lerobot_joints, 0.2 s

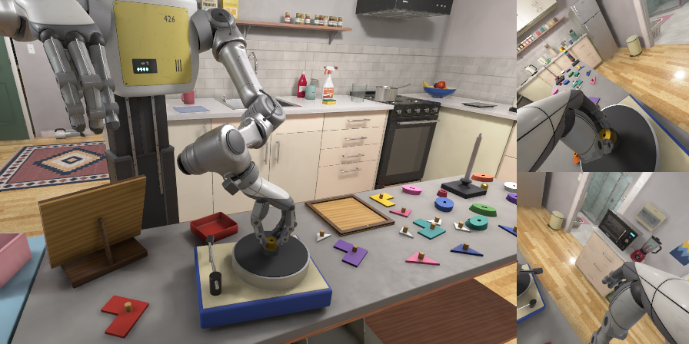R joints 56 77 -35 110 -111 79 -136, 607 -321 424, 0 0 -100, 100 0 0, 104, tips 9 -10 133, 25 112 135, 7 113 135, -11 113 131. L joints 52 4 -63 72 18 -112 126, 653 -17 123, 0 -2 -100, -47 -88 1, 18, tips 15 -32 134, 25 -65 135, 6 -67 135, -11 -62 131. Torso joints 847. Camera 1049 -419 504, -69 62 -37, 66 75 3
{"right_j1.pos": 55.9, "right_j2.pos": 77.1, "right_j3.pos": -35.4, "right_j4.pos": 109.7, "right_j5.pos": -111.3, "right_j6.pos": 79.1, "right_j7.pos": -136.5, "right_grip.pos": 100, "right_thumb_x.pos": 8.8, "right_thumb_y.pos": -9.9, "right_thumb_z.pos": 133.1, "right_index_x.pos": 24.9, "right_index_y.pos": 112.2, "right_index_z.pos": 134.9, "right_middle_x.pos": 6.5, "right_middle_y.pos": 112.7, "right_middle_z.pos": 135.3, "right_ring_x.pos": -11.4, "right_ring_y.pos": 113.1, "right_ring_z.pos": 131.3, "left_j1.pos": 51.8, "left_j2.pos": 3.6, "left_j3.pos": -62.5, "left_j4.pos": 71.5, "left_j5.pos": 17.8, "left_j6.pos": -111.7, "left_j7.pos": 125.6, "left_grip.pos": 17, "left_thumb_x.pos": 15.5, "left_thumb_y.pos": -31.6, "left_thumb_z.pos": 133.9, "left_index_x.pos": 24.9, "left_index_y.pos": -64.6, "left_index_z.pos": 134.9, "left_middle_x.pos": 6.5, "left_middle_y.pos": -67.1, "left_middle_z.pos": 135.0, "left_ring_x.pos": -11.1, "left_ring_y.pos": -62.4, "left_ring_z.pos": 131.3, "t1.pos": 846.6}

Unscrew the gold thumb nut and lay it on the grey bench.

{"right_j1.pos": 55.9, "right_j2.pos": 76.9, "right_j3.pos": -35.5, "right_j4.pos": 109.5, "right_j5.pos": -111.3, "right_j6.pos": 79.2, "right_j7.pos": -136.5, "right_grip.pos": 100, "right_thumb_x.pos": 8.8, "right_thumb_y.pos": -9.9, "right_thumb_z.pos": 133.1, "right_index_x.pos": 24.9, "right_index_y.pos": 112.2, "right_index_z.pos": 134.9, "right_middle_x.pos": 6.5, "right_middle_y.pos": 112.7, "right_middle_z.pos": 135.3, "right_ring_x.pos": -11.4, "right_ring_y.pos": 113.1, "right_ring_z.pos": 131.4, "left_j1.pos": 59.2, "left_j2.pos": -2.1, "left_j3.pos": -61.9, "left_j4.pos": 55.4, "left_j5.pos": 33.4, "left_j6.pos": -117.2, "left_j7.pos": 149.3, "left_grip.pos": 3, "left_thumb_x.pos": 16.5, "left_thumb_y.pos": -57.0, "left_thumb_z.pos": 125.7, "left_index_x.pos": 23.4, "left_index_y.pos": -52.7, "left_index_z.pos": 130.1, "left_middle_x.pos": 6.5, "left_middle_y.pos": -61.0, "left_middle_z.pos": 132.8, "left_ring_x.pos": -11.1, "left_ring_y.pos": -63.1, "left_ring_z.pos": 131.3, "t1.pos": 846.7}
